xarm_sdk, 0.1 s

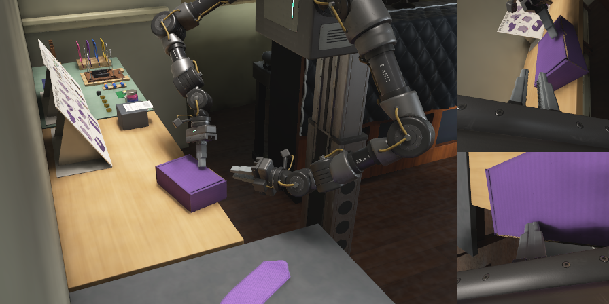R 399 -3 866, 19 52 -83, 35 -83 -44, 0. L 350 173 917, 60 -79 -14, -32 -7 -95, 16. Base. Camera 832 1291 1650, -33 -81 -48, -92 38 -1
right.set_servo_cartesian([398.9, -3.5, 866.3, -152.0, -20.0, 12.8])
right.set_gripper_position(0)
left.set_servo_cartesian([350.3, 172.9, 916.8, -98.6, -17.1, -140.1])
left.set_gripper_position(122)
base.move(0.0, 0.0, 0.0)

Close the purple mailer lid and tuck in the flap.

right.set_servo_cartesian([398.5, -3.3, 860.6, -152.1, -19.9, 12.8])
left.set_servo_cartesian([350.3, 172.9, 916.6, -98.5, -17.1, -140.1])
